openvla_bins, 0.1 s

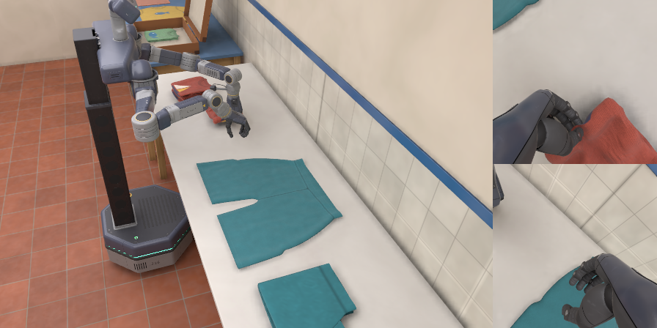R -45 -135 1897, -2 79 62, 91 -25 34, 31, tips 15 24 124, 21 70 125, 4 70 125, -13 70 122, -27 72 110. L -93 -255 2228, -21 28 94, -24 -94 22, 0, tips 17 -44 122, 21 -59 125, 3 -56 124, -12 -53 122, -28 -54 109. Base. Camera 1226, 1 -79 -62

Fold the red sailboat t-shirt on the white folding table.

128 128 128 128 128 128 84 128 128 128 128 128 128 128 128 128 128 128 128 128 128 128 127 123 126 125 129 127 1 128 128 128 128 128 128 128 128 128 128 128 128 128 128 128 128 128 128
